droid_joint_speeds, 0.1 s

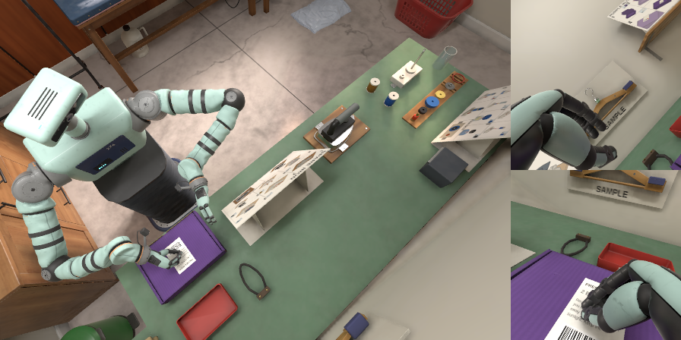R joints 54 41 -39 114 60 -79 101, 540 -31 82, 1 58 -82, 100 -1 1, 0, tips 12 34 104, 17 42 105, 4 40 104. L joints 78 74 -77 136 10 -78 124, 547 145 184, 73 -18 -66, -64 16 -75, 20, tips 13 -23 105, 18 -55 106, 4 -56 105. Torso joints 179. Base. Camera 802 185 1078, -30 20 -93, 65 76 -5

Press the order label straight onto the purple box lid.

[-0.03, 0.01, 0.00, -0.02, -0.02, 0.05, -0.05, 0.99, 0.000, 0.000, 0.000, 0.000, 0.000, 0.000, 0.000, 0.000, 0.000, 0.10, 0.42, 0.03, -0.19, -0.12, 0.97, -0.24, 0.74, 0.000, 0.000, 0.000, 0.000, 0.000, 0.000, 0.000, 0.000, 0.000, -0.001, 0.000, 0.000, 0.00]
